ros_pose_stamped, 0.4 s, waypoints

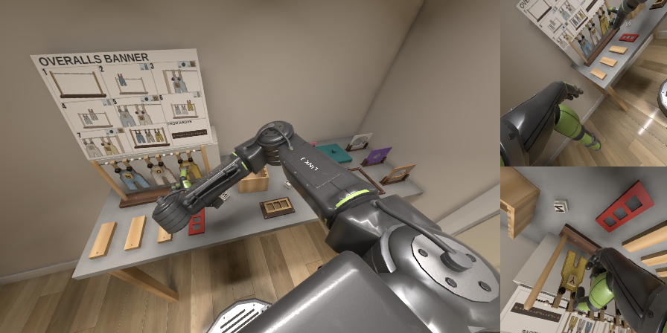R 544 -40 140, 96 -27 10, 13 9 -99, 24, tips 17 20 107, 16 75 108, 6 43 74, -10 40 66, -22 40 59. L 328 484 238, 0 -1 -100, -81 58 -1, 96, tips 15 12 123, 21 -106 124, 4 -106 125, -13 -107 122, -28 -104 102. Base. Head -30 44. Camera 94 -37 564, 62 -36 -69, -49 -87 0
right_pose: {position: {x: 0.5441, y: -0.0405, z: 0.1400}, orientation: {x: -0.373, y: 0.559, z: -0.562, w: 0.483}}
right_gripper: {position: 0.0242}
right_thumb: {thumb_x: 0.0166, thumb_y: 0.0199, thumb_z: 0.1066}
right_index: {index_x: 0.0163, index_y: 0.0747, index_z: 0.1076}
right_middle: {middle_x: 0.0064, middle_y: 0.0435, middle_z: 0.0738}
right_ring: {ring_x: -0.0096, ring_y: 0.0402, ring_z: 0.0661}
right_little: {little_x: -0.0217, little_y: 0.0398, little_z: 0.0590}
left_pose: {position: {x: 0.3282, y: 0.4839, z: 0.2384}, orientation: {x: 0.456, y: -0.890, z: 0.006, w: 0.001}}
left_gripper: {position: 0.0960}
left_thumb: {thumb_x: 0.0150, thumb_y: 0.0120, thumb_z: 0.1231}
left_index: {index_x: 0.0211, index_y: -0.1057, index_z: 0.1242}
left_middle: {middle_x: 0.0040, middle_y: -0.1062, middle_z: 0.1253}
left_ring: {ring_x: -0.0125, ring_y: -0.1069, ring_z: 0.1215}
left_little: {little_x: -0.0281, little_y: -0.1044, little_z: 0.1022}
base: {forward: 0.0000, left: 0.0000, turn_left: 0.000}
head: {pan: -0.517, tilt: 0.767}

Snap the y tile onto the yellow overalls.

right_pose: {position: {x: 0.4949, y: -0.0272, z: 0.1465}, orientation: {x: -0.229, y: 0.667, z: -0.399, w: 0.587}}
right_gripper: {position: 0.0247}
right_thumb: {thumb_x: 0.0165, thumb_y: 0.0197, thumb_z: 0.1066}
right_index: {index_x: 0.0162, index_y: 0.0749, index_z: 0.1076}
right_middle: {middle_x: 0.0064, middle_y: 0.0435, middle_z: 0.0737}
right_ring: {ring_x: -0.0096, ring_y: 0.0404, ring_z: 0.0657}
right_little: {little_x: -0.0212, little_y: 0.0393, little_z: 0.0595}
left_pose: {position: {x: 0.3278, y: 0.4829, z: 0.2391}, orientation: {x: 0.456, y: -0.890, z: 0.005, w: 0.000}}
base: {forward: -0.0001, left: 0.0000, turn_left: 0.000}
